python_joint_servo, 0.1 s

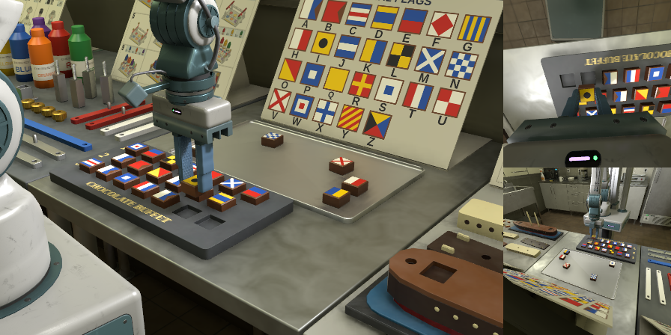R joints -15 21 -1 137 0 22 9, 389 84 68, 1 0 -100, -8 100 0, 29. Torso joints 528. Camera -62 -542 423, 61 68 -41, 74 -67 -2
arm.servo_j([-0.264, 0.363, -0.016, 2.387, 0.009, 0.386, 0.159])
arm.gripper.move(0.029)
torso.move(0.528)

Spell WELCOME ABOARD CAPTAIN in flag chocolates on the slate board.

arm.servo_j([-0.278, 0.365, -0.011, 2.430, 0.007, 0.343, 0.167])
arm.gripper.move(0.000)
